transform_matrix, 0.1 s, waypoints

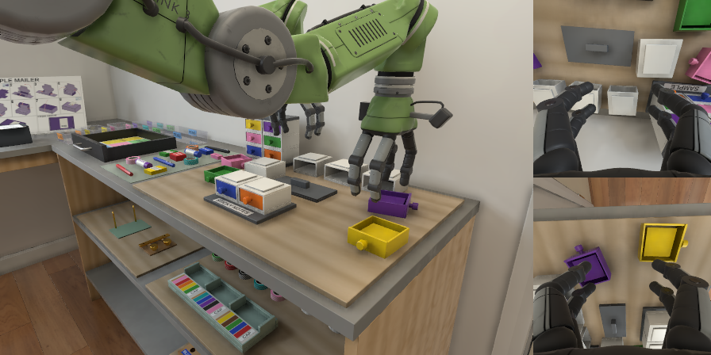R 567 -232 83, -1 3 -100, -100 1 1, 85, tips 18 -51 147, 18 50 147, -18 50 147, -18 -50 147. L 658 41 132, 7 -5 -100, -4 100 -5, 81, tips 18 49 147, 18 -49 147, -18 -48 147, -18 49 147. Base. Camera 56 -479 275, 66 69 -32, 72 -70 -2
right matrix: -0.007 -1.000 -0.007 0.567 -0.999 0.007 0.033 -0.232 -0.033 0.007 -0.999 0.083; gripper: 0.085; thumb: 0.018 -0.051 0.147; index: 0.018 0.050 0.147; middle: -0.018 0.050 0.147; ring: -0.018 -0.050 0.147
left matrix: -0.997 -0.041 0.069 0.658 -0.045 0.998 -0.046 0.041 -0.067 -0.049 -0.997 0.132; gripper: 0.081; thumb: 0.018 0.049 0.147; index: 0.018 -0.049 0.147; middle: -0.018 -0.048 0.147; ring: -0.018 0.049 0.147
base: 0.000 0.000 0.000

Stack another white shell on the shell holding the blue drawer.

right matrix: -0.048 -0.999 0.002 0.609 -0.997 0.048 0.058 -0.214 -0.058 0.001 -0.998 0.090; gripper: 0.086; index: 0.018 0.051 0.147; middle: -0.018 0.050 0.146; ring: -0.018 -0.051 0.147
left matrix: -0.995 -0.041 0.087 0.663 -0.046 0.997 -0.061 0.040 -0.084 -0.065 -0.994 0.132; gripper: 0.082; middle: -0.018 -0.049 0.147
base: 0.000 0.000 -0.001
